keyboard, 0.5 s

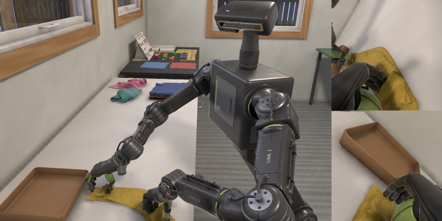R -252 710 937, -14 99 6, -99 -14 4, 49, tips 15 14 124, 21 78 125, 4 78 125, -12 78 121, -28 81 109. L -20 711 801, -4 100 -3, 49 0 -87, 63, tips 15 -8 124, 21 -86 125, 4 -86 125, -13 -86 122, -28 -88 109. Base. Camera 1534, 0 38 93, 100 0 0

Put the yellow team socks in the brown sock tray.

R> a6 w1 x1 L> d4 s7
